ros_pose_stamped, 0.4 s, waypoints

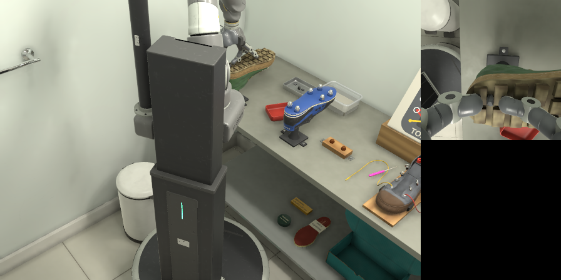R 514 82 188, 0 0 -100, 88 -47 0, 18, tips 0 -22 158, 30 124 157, 0 20 160, -30 124 157. Base. Camera -1080 -454 1176, 72 28 -64, 37 -93 1
pose: {position: {x: 0.5143, y: 0.0819, z: 0.1884}, orientation: {x: 0.857, y: 0.516, z: -0.001, w: 0.002}}
gripper: {position: 0.0184}
thumb: {thumb_x: 0.0000, thumb_y: -0.0220, thumb_z: 0.1576}
index: {index_x: 0.0303, index_y: 0.1244, index_z: 0.1572}
middle: {middle_x: 0.0000, middle_y: 0.0197, middle_z: 0.1599}
ring: {ring_x: -0.0303, ring_y: 0.1243, ring_z: 0.1571}
base: {forward: 0.0000, left: 0.0000, turn_left: 0.000}

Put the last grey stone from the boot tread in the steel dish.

pose: {position: {x: 0.5150, y: 0.0814, z: 0.1873}, orientation: {x: 0.859, y: 0.513, z: -0.001, w: 0.004}}
gripper: {position: 0.0049}
thumb: {thumb_x: 0.0000, thumb_y: -0.0162, thumb_z: 0.1575}
index: {index_x: 0.0303, index_y: 0.1238, index_z: 0.1582}
middle: {middle_x: 0.0000, middle_y: 0.0115, middle_z: 0.1598}
ring: {ring_x: -0.0303, ring_y: 0.1235, ring_z: 0.1579}
base: {forward: 0.0000, left: 0.0000, turn_left: -0.001}
